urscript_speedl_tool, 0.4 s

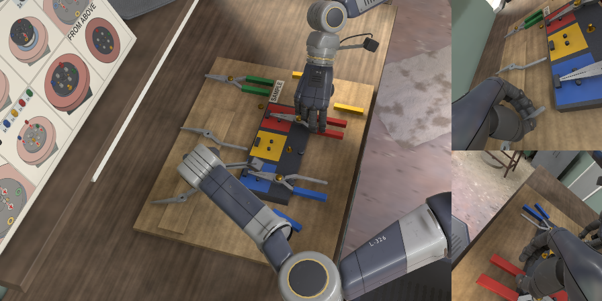R 166 1024 922, 5 100 -2, -31 0 -95, 19, tips 14 30 125, 23 64 126, 6 64 125, -10 40 66, -21 39 59. L -80 1059 780, 0 100 0, 8 0 -100, 2, tips 15 -39 124, 23 -56 125, 7 -56 125, -10 -40 61, -21 -40 56. Base. Camera 1094, -4 77 64, 100 5 0

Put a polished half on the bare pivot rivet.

speedl(in_tool([0.000, 0.000, 0.000, 0.00, 0.00, 0.00]), a=5) # right
rq_move(205) # right
set_thumb([0.000, 0.000, 0.000]) # right
set_index([0.000, 0.000, 0.000]) # right
set_middle([0.000, 0.000, 0.000]) # right
set_ring([0.000, 0.000, 0.000]) # right
set_little([0.000, 0.000, 0.000]) # right
speedl(in_tool([0.000, 0.000, -0.065, 0.00, 0.00, 0.00]), a=5) # left
rq_move(255) # left
set_thumb([0.000, 0.000, 0.000]) # left
set_index([0.000, 0.000, 0.000]) # left
set_middle([0.000, 0.000, 0.000]) # left
set_ring([0.000, -0.001, -0.007]) # left
set_little([-0.002, 0.000, -0.005]) # left
set_base([0.000, 0.000, 0.000])
